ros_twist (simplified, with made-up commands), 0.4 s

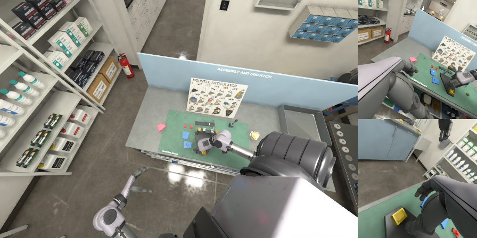R 175 -265 81, 1 1 -100, 53 85 1, 62, tips 15 8 124, 24 85 125, 5 85 125, -11 40 66, -27 38 59. L 297 93 244, -50 -67 -55, -86 47 21, 96, tips 15 12 123, 26 -105 124, 5 -106 125, -16 -106 122, -40 -102 103. Base. Head -48 66. Camera 200 -44 962, 27 -30 -91, -74 -67 0

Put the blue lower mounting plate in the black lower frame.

right_twist: {linear: {x: 0.141, y: 0.034, z: 0.001}, angular: {x: 0.00, y: 0.00, z: 1.72}}
right_gripper: {position: 0.063}
right_thumb: {thumb_x: 0.000, thumb_y: 0.000, thumb_z: 0.000}
right_index: {index_x: 0.000, index_y: 0.000, index_z: 0.000}
right_middle: {middle_x: 0.000, middle_y: 0.000, middle_z: 0.000}
right_ring: {ring_x: 0.000, ring_y: 0.000, ring_z: 0.000}
right_little: {little_x: 0.000, little_y: 0.000, little_z: 0.000}
left_twist: {linear: {x: 0.000, y: 0.000, z: 0.000}, angular: {x: 0.00, y: 0.00, z: 0.00}}
left_gripper: {position: 0.096}
left_thumb: {thumb_x: 0.000, thumb_y: 0.000, thumb_z: 0.000}
left_index: {index_x: 0.000, index_y: 0.000, index_z: 0.000}
left_middle: {middle_x: 0.000, middle_y: 0.000, middle_z: 0.000}
left_ring: {ring_x: 0.000, ring_y: 0.000, ring_z: 0.000}
left_little: {little_x: 0.000, little_y: 0.000, little_z: 0.000}
cmd_vel: {linear: {x: 0.000, y: 0.000}, angular: {z: 0.000}}
head: {pan: 0.00, tilt: 0.00}
